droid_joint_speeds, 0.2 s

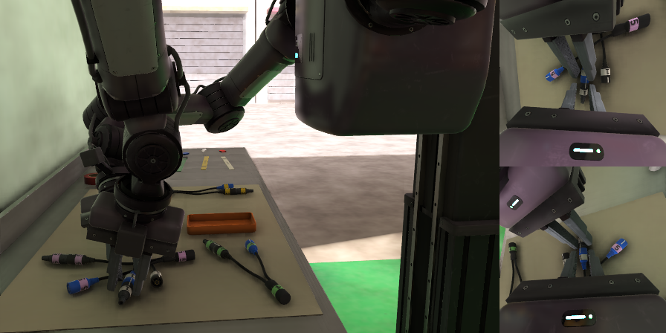R joints 38 37 -55 101 -70 -3 52, 392 6 847, -14 67 -73, 97 -6 -24, 22. L joints 100 29 -127 122 -42 -21 -101, 390 42 844, 23 -25 -94, -97 5 -25, 23. Torso joints 728. Base. Camera 292 654 1136, -11 -97 -22, -99 12 0

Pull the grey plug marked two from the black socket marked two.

[-0.07, 0.16, 0.03, 0.40, 0.18, -0.31, -0.04, 0.80, 0.12, -0.09, 0.18, -0.22, -0.33, 0.73, 0.16, 0.79, 0.000, 0.000, 0.000, 0.00]
